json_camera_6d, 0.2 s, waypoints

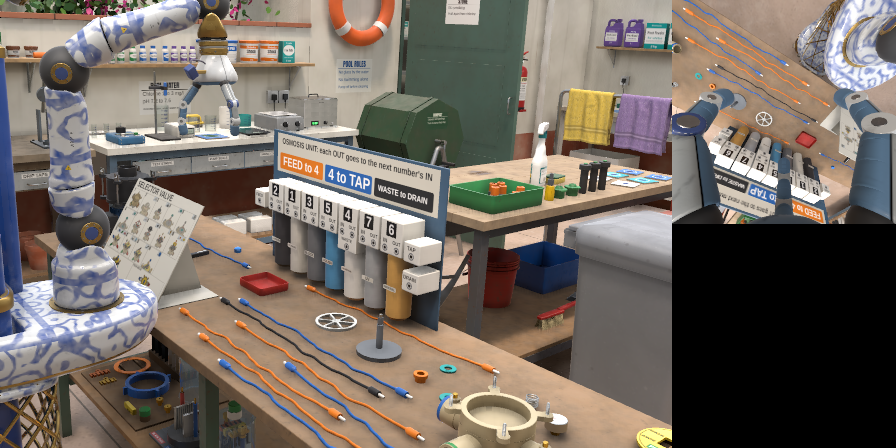R -249 -203 1539, 2 98 20, -62 -15 77, 122, tips 0 -69 147, 60 34 147, -60 34 147. Base. Camera 741, 4 -96 -26
{"arm": {"position": [-0.249, -0.203, 1.539], "rotation": [-0.786, 0.135, -0.604, -0.618, -0.145, 0.772], "gripper": 0.122, "thumb": [0.000, -0.069, 0.147], "index": [0.060, 0.034, 0.147], "middle": [-0.060, 0.034, 0.147]}, "base": [0.000, 0.000, 0.000]}

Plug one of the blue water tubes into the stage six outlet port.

{"arm": {"position": [-0.226, -0.174, 1.538], "rotation": [-0.796, 0.129, -0.591, -0.599, -0.035, 0.800], "gripper": 0.107, "thumb": [0.000, -0.064, 0.147], "index": [0.051, 0.029, 0.147], "middle": [-0.051, 0.029, 0.147]}, "base": [0.000, 0.000, 0.000]}
